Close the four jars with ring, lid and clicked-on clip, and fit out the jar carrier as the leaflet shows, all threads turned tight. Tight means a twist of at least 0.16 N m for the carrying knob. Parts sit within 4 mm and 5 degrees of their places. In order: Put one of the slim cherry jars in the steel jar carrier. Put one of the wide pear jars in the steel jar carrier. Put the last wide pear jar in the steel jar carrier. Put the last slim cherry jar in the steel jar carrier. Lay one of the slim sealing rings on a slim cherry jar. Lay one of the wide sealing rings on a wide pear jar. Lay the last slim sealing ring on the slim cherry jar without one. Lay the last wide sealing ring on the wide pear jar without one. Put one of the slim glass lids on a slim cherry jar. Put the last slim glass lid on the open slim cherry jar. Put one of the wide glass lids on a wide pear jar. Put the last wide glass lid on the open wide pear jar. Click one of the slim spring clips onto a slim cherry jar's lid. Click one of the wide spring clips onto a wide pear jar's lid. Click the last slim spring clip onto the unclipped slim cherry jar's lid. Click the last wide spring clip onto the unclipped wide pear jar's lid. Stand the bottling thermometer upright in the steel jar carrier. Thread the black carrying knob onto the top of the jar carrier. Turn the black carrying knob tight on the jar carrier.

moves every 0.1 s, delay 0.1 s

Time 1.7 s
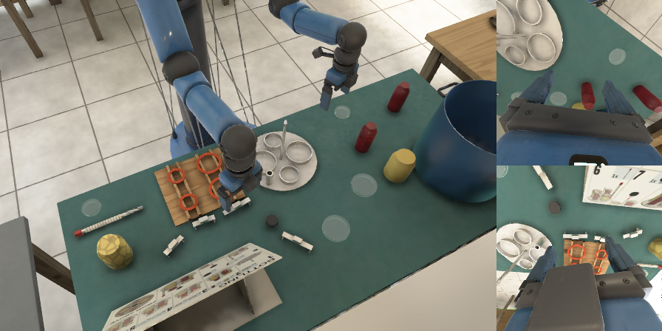C557 R495707365500600499427499431094e456659434 L568707452500600500572500569094e528665519

hold
B502501496
B507502486
B515504474
B521506462
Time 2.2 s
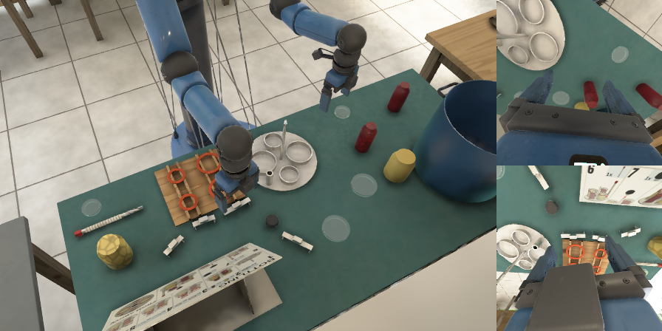C557 R492706363500600499425499434094e455659433 L567706449500600500574500567094e529665517

B526508453
B528508449
B529508448
B527508450
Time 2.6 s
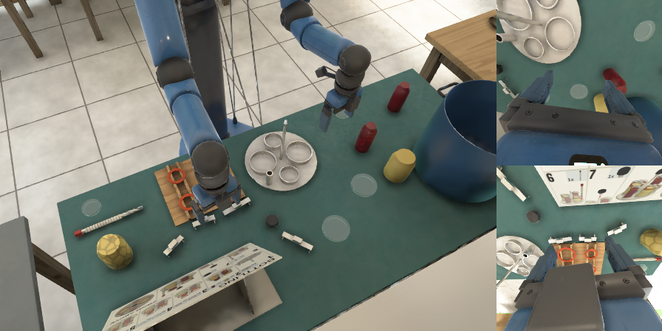C557 R479707353499600499417499445094e452659428 L566707426500600500583500556094e537665502

B524507456
B519505465
B512503477
hold
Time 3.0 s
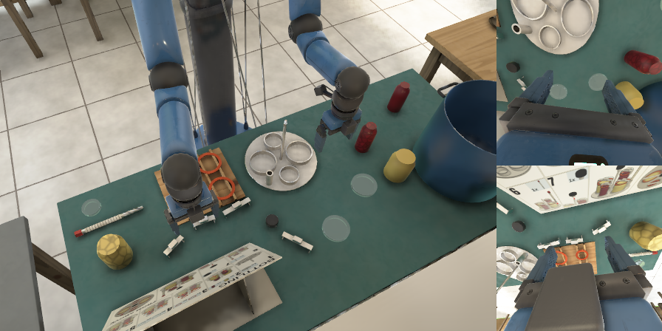C557 R466707346499600500410499456094e448659424 L561707408500600500589500545094e542665486

hold
L499498503
hold
hold
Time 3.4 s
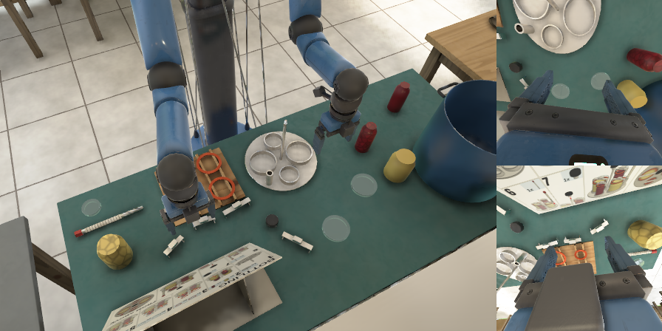C557 R465706346499600499410499456094e448659423 L560706408500600500590500544094e542665484

hold
R495502498500497500500 L506501505500500500484
R487503499500494500500 L513501513
R476505499500490500500 L523501524500499500500
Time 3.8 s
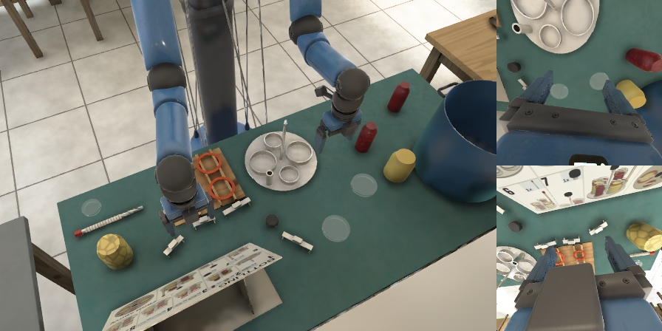C557 R463707345499600500411499453094e447659424 L563707409500600500590500544092e543666485

R468507498500485500500 L531500532500498500500
R464509496500483500500 L536502537500498500500
R464509495500482500500 L537502537500498500500
R464509495500482500500 L537502537500497500500
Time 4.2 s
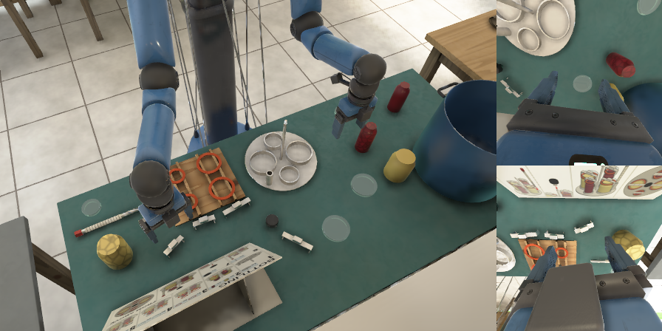C557 R449711344500600500424500435094e443659423 L576708424500600500589501547078e544668493

R464510496500482500500 L538502537501497499500
R464509496499482500500 L538503538501497499500
R464509496499482500500 L538502538500497500500
R464509496500482500500 L538502538500497500500
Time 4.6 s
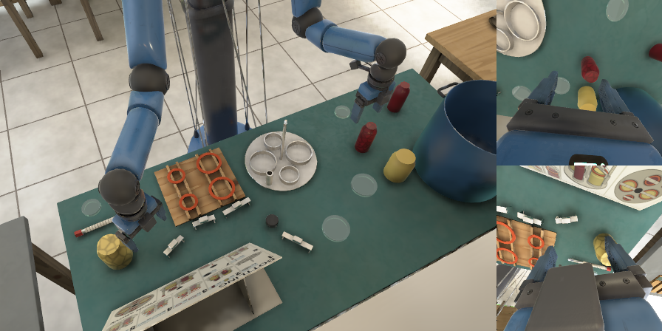C557 R433715342500600500446500416094e437659422 L593709440499600500586501551078e546670501

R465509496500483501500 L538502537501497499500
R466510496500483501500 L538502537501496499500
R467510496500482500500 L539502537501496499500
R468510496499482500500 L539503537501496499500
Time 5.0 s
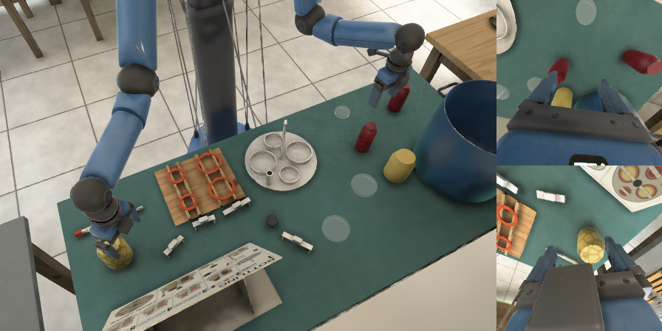C557 R418720340500600501470501405094e430657419 L610710457499600500583501555078e549670505

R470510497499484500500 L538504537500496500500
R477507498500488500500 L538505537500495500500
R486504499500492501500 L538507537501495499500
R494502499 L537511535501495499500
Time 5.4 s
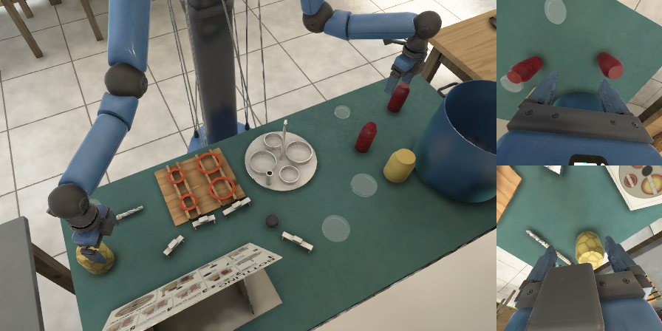C557 R406724339500600501492501400094e425653416 L626712474499600500580501561078e555669507

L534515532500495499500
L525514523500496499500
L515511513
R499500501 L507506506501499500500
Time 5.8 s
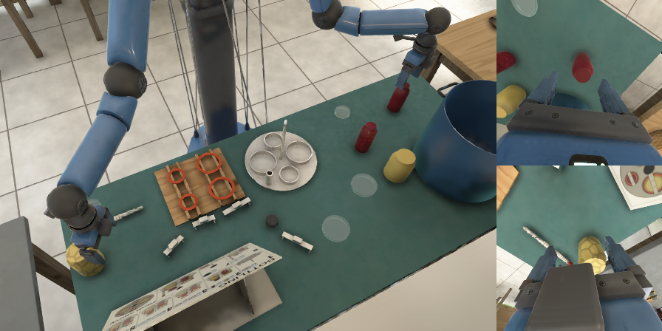C557 R406724338499600500493500400094e424653415 L638718486500600499576501566078e562668509

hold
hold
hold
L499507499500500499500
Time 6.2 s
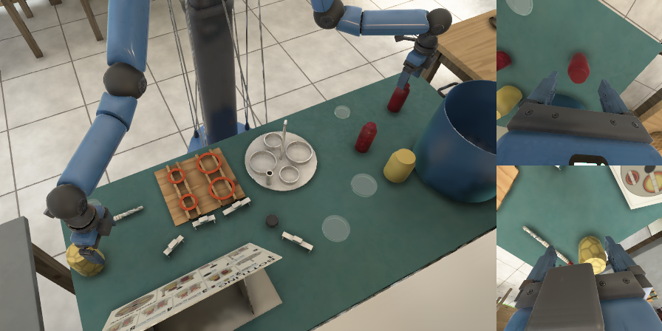C557 R405724339499600500493500400094e424653415 L639719487499600500575500566078e563667509

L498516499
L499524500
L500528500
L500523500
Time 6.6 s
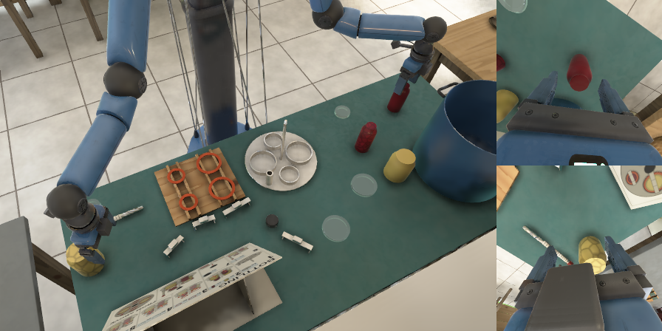C557 R405724339499600500493500400094e424653415 L639727487500600500575500566078e562667509

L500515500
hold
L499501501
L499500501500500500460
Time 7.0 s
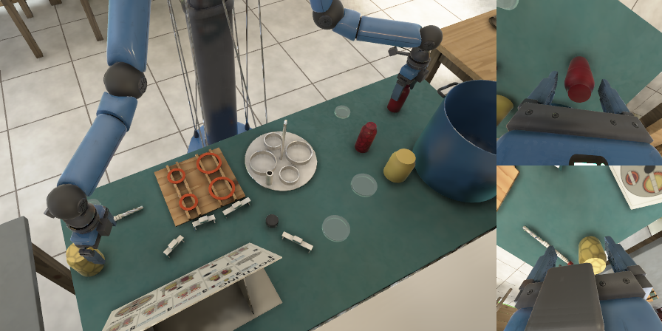C557 R405724339499600500493500400094e424653415 L639733487500600500575500566078e563667509

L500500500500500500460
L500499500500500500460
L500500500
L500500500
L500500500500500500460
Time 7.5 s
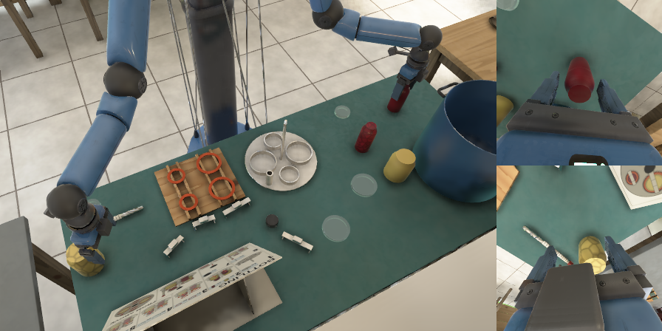C557 R405724339499600500493500400094e424653415 L639733487500600500575500566065e562667509

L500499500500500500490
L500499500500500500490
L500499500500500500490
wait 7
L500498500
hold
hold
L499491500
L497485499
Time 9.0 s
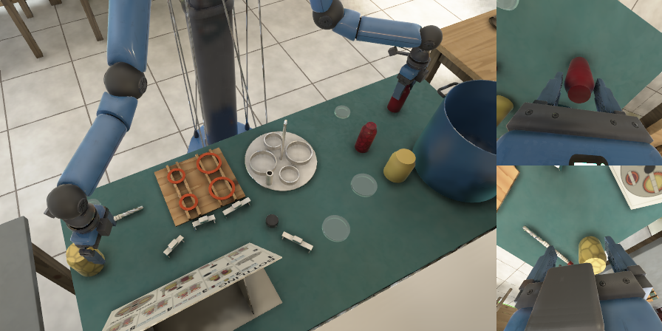C557 R405724339499600500493500400094e424653415 L639733487500600500575500566060e562667509

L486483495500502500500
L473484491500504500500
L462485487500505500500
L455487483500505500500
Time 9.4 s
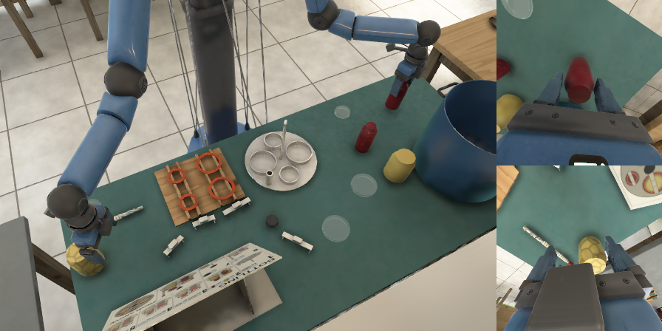C557 R405724339499600500493500400094e424653415 L633726484500600500577500564060e557669510

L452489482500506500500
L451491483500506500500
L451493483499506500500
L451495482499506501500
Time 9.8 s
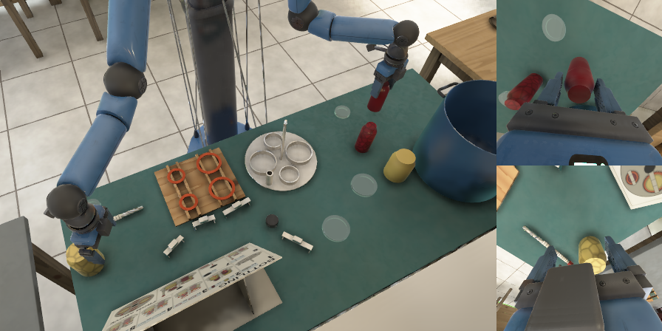C557 R405724339499600500493500400094e424653415 L612722477501600501582499557060e542672513

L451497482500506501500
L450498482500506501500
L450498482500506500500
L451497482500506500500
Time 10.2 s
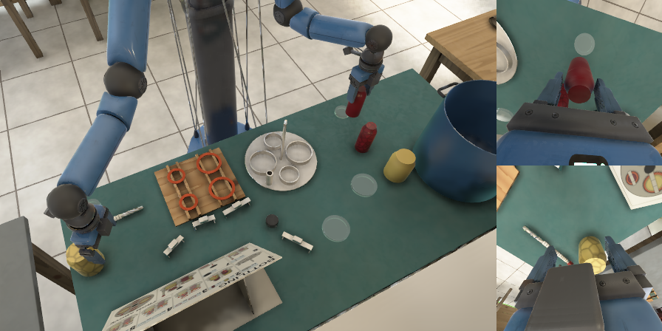C557 R405724339499600500493500400094e424653415 L591721469501600500587499549060e531672521

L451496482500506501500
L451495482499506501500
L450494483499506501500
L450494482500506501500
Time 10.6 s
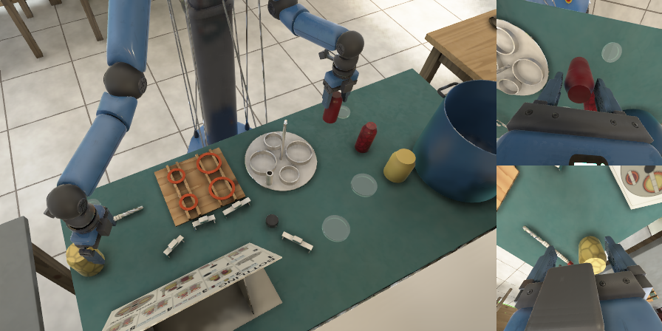C557 R405724339499600500493500400094e424653415 L569719461501600501591499541060e528671528

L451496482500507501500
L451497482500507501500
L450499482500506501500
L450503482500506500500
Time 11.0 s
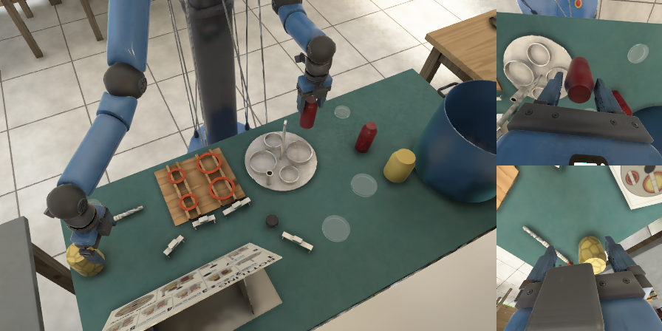C557 R405724339499600500493500400094e424653415 L547718453501600501595499531060e532671530

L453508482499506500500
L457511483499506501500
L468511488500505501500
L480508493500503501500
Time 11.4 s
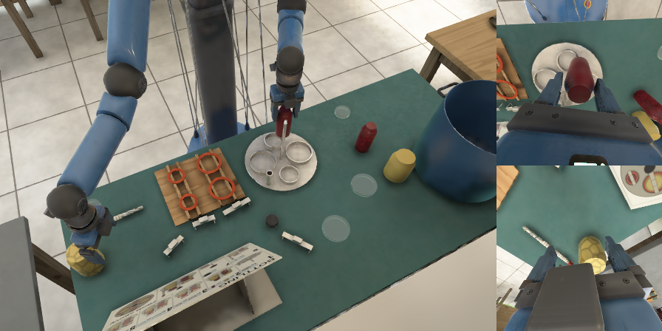C557 R405724339499600500493500400094e424653415 L527721445501600500597499522060e535672524

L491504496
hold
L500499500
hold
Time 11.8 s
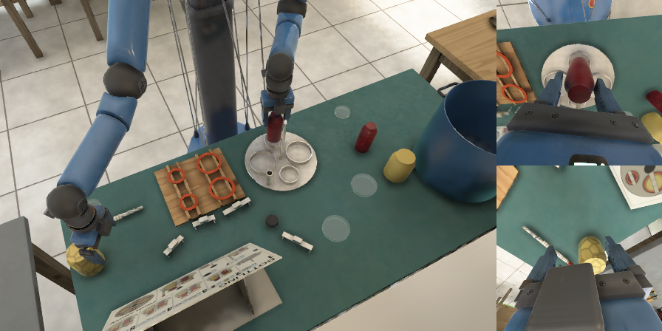C557 R405724339499600500493500400094e424653415 L522724443500600500598500520060e535672522

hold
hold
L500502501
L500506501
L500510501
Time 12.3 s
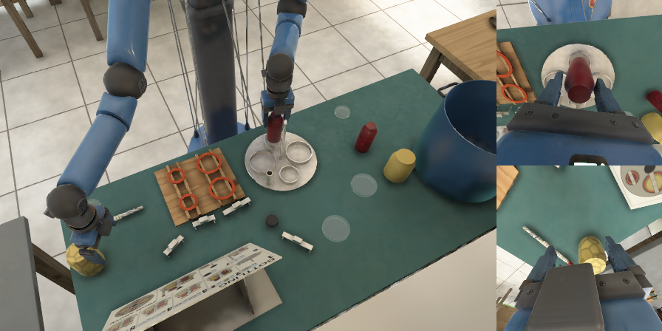C557 R405724339499600500493500400094e424653415 L522724443500600500598500520060e535672522

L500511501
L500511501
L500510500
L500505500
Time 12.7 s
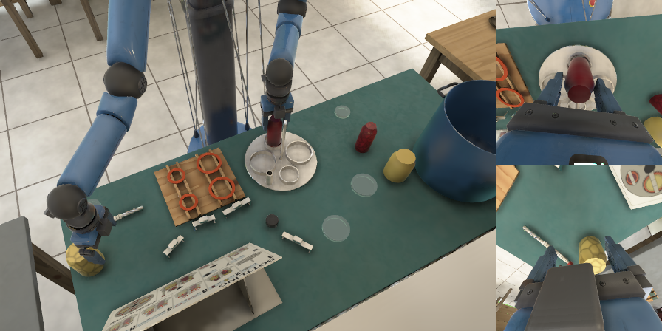C557 R405724339499600500493500400094e424653415 L522730443500600500598500520060e535672522

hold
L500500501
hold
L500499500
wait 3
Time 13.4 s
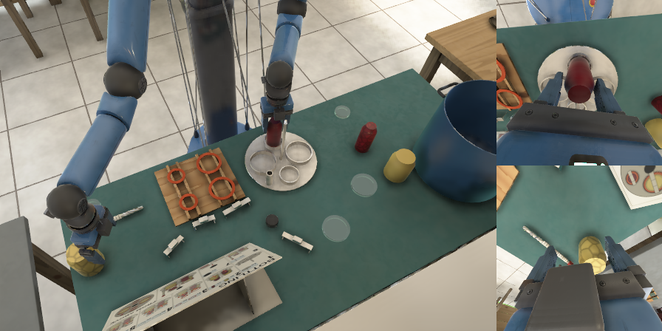C557 R405724339499600500493500400094e424653415 L522731443500600500598500520060e535672522

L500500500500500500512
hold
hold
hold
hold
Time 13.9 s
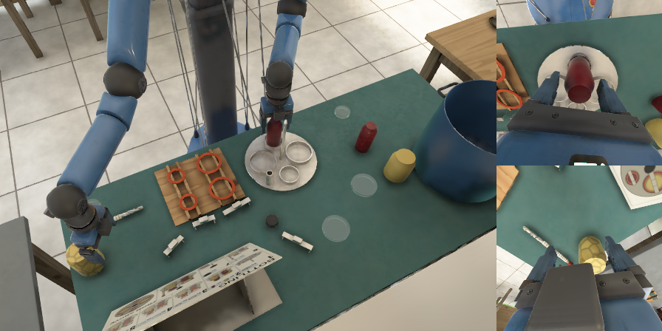C557 R405724339499600500493500400094e424653415 L522731443500600500598500520072e535672522

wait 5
R495497499 L500493501
R489494497 L500485501
R480489495 L500475501
R471484493 L501468500500501500522
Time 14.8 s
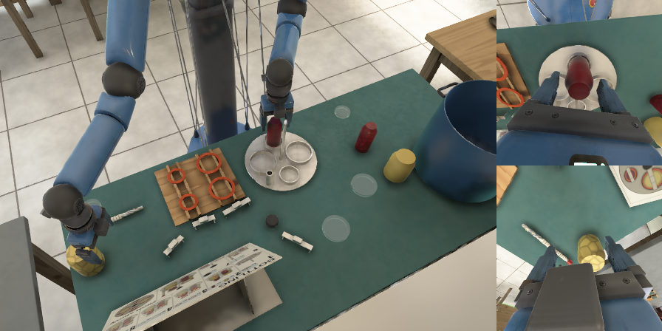C557 R403723338499600500493500400094e423652414 L522728443500600500598500520072e535672522

R468482492 L505470499500504500500
R469483493500500499500 L511477497500507500500
R477487495 L524483493501510500500
R486492497 L538485490501513500500
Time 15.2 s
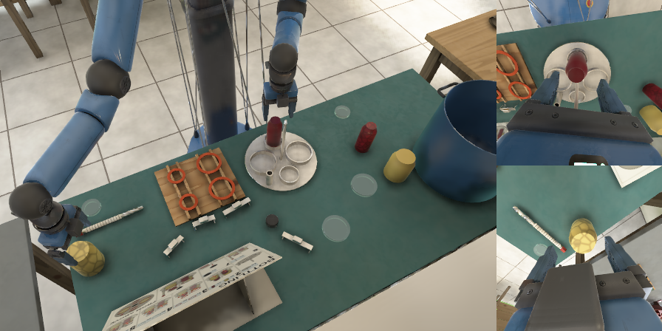C557 R390716335500600500493500400094e416646409 L524715443500600500599500514079e535672521

R494496498 L546489488500515500500
L549494487500515500500
L550497486500515499500
L550499485500514499500
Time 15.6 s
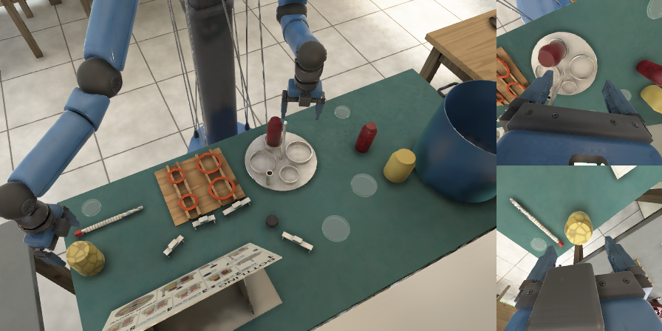C557 R386714334501600500493500400094e414643407 L543710438499600500600501493094e535672515

L549502485500513499500
L549503484500512499500
L549504483500511499500
L550504483500511499500
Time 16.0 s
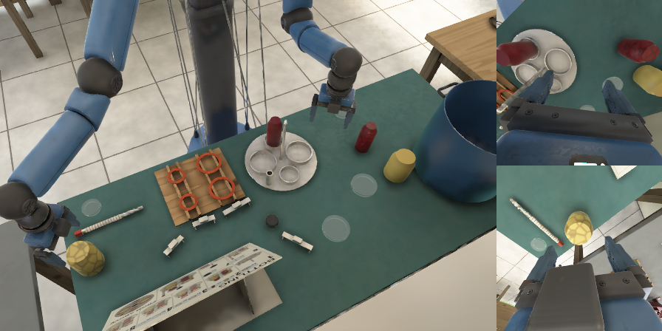C557 R386714334500600500493500400094e414643407 L565711432499600500596501473094e539671504

L550504484500510499500
L549503484499509499500
R500500501 L549502484499508499500
L549502484500508499500
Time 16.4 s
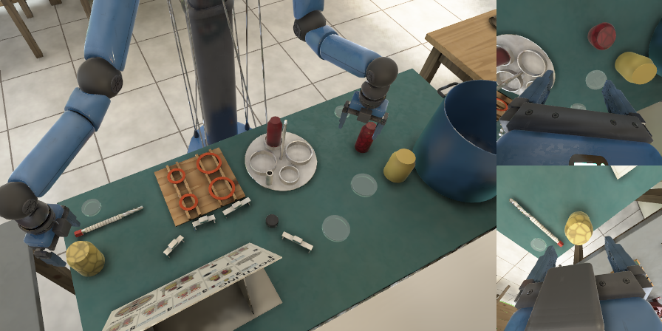C557 R386714334500600500493500400094e414643408 L586713424500600500591501458094e548668493

L549501484500507499500
L549501484500506500500
L548501484500505500500
L544501485499504499500
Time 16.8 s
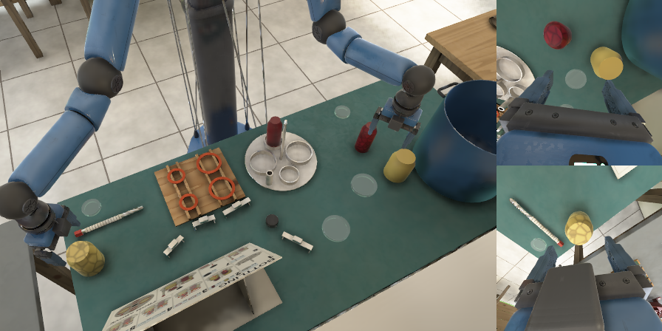C557 R386714334500600500493500400094e414644408 L608713418499600501586501448094e561661481

L533501488499503499500
L521500492
L510499496
hold
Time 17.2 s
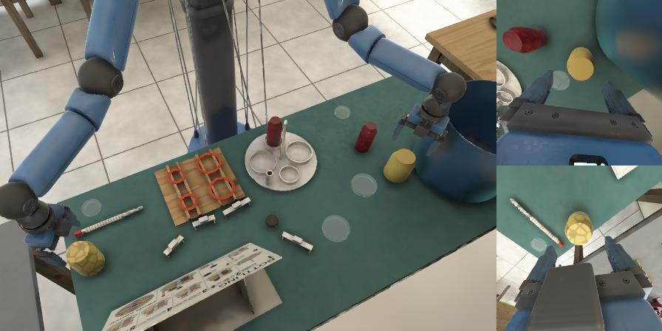C557 R386714334500600500493500400094e414644408 L623714413499600500583501445094e572652473

hold
hold
hold
hold
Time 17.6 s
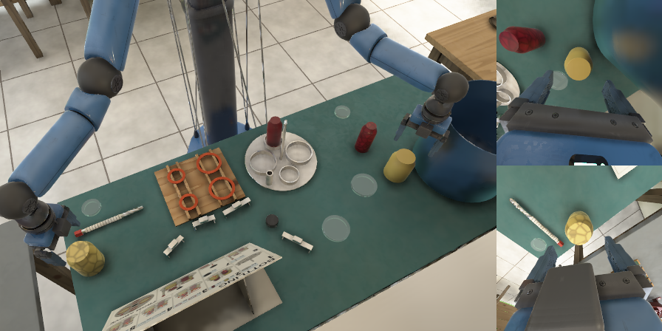C557 R386714334500600500493500400094e414644408 L624714412500600500583500445094e572651473

R500502500 L500503500
R500509500e500510500 L500509501e500509500
R500516500e501520501 L500516500e499519500
R500521500e501524501 L500520500e499523500
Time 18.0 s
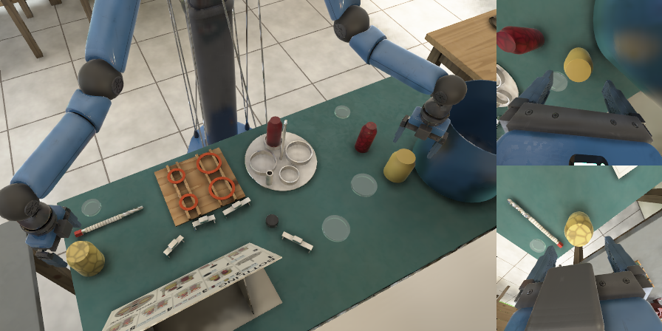C557 R386717334500600500493500400094e414645407 L624717413500600500583500445094e572653473

R500519499e500520500 L500519500e500520500
R500513500e500514501 L500513500e500513500
hold
hold
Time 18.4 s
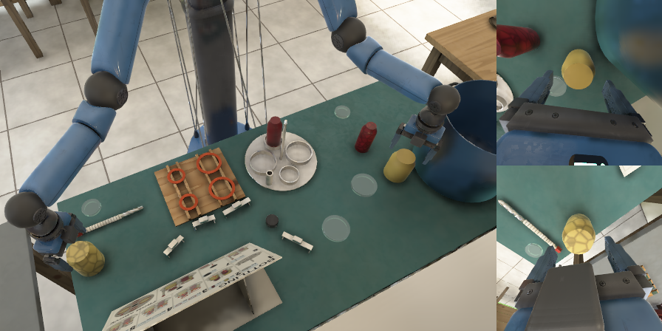C557 R386724334500600500493500400094e414654408 L624724412500600500583500445094e572661473

hold
hold
hold
R500507500
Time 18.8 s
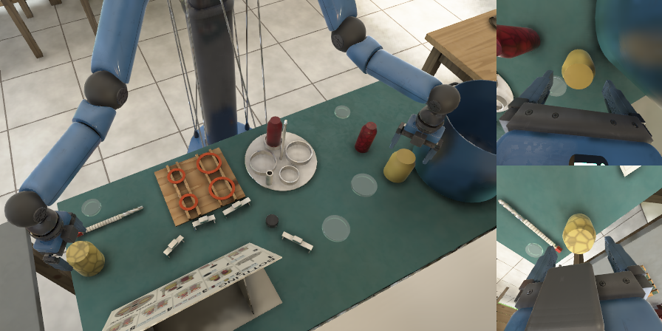C557 R386724334500600500493500400094e414654408 L624724412500600500583500445094e572661473

R500516500500500501500
R500524500
R500528500
R499522500
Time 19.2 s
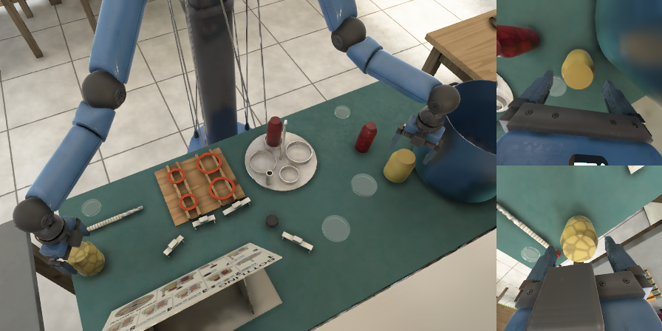C557 R386732334500600501493500400094e413652406 L624724412500600500583500445094e572661473

R500514500
R500506500
R500501500
hold
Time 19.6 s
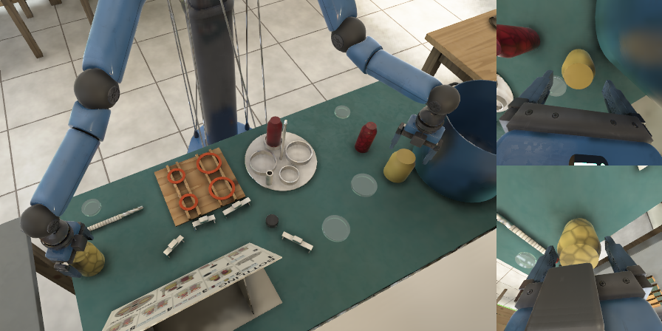C557 R386737334500600500493500400094e412647402 L624724412500600500583500445094e572661473

R500500501500500500460
R500500501500500500460
R500500500500500500460
R500499500500500500460
R500499500499500500490
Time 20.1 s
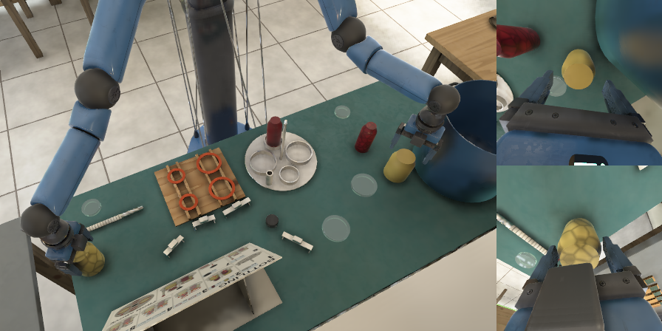C557 R386737334500600500493500400086e412647402 L624724412500600500583500445094e572661473

R500499500500500500490
R500499500500500500490
hold
hold
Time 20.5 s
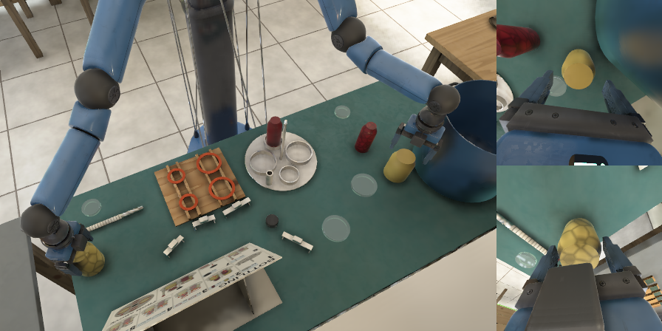C557 R386737334500600500493500400086e412648403 L624724412500600500583500445094e572661473

hold
hold
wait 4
R500496500e500499501 L500498501
R500489500e500492501 L500491501e500491500
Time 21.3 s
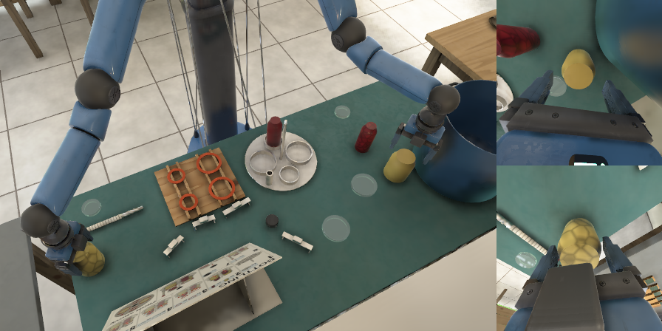C557 R386737334500600500493500400086e412648403 L624724412500600500583500445094e572661473

R500480499e500484501 L500483501e500483500
R500475500e500481501 L500479501e500479499
R500475501e500481502 L500480501e500479500
R500482501e500486501 L500486501e500485500
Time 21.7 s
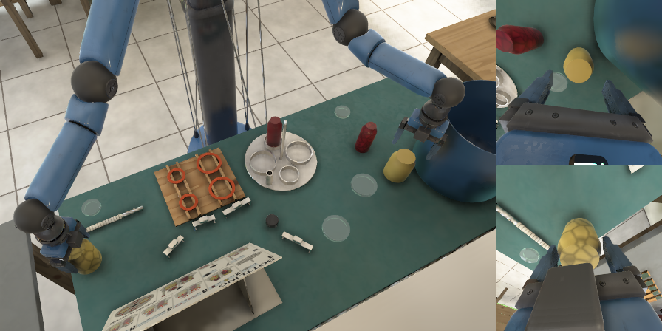C557 R386730334500600500493500400086e412642403 L624716412500600500583500445094e572655473

R500491500e499492499
hold
hold
R500497500
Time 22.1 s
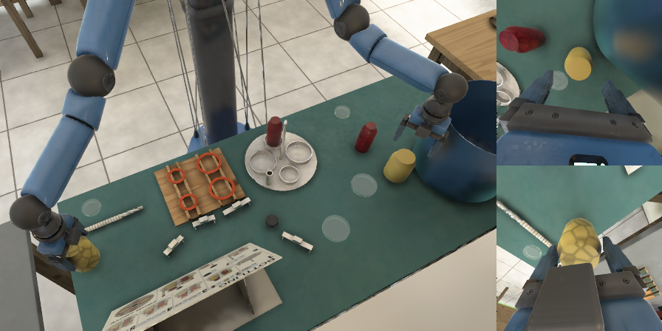C557 R386727334500600500493500400086e412638403 L624714412500600500583500445094e572651473

hold
R502496502 L501500502
R508495506 L501504502500501500500
R516494513500499500500 L501509501
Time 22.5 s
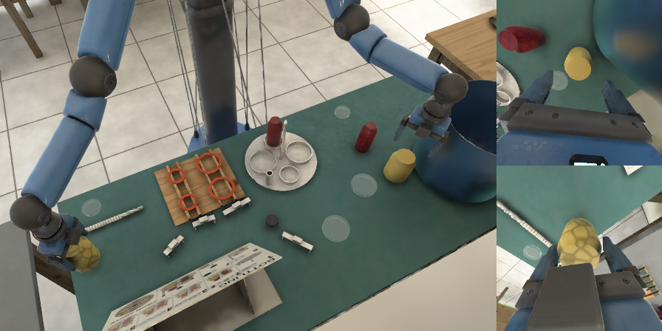C557 R387727334499600500493500400086e412639404 L624714412500600500583500445094e572651473

R526495520500498500500 L501515501
R534495525 L501518502
R539495529500498500500 L501516503
R542495531 L501511502
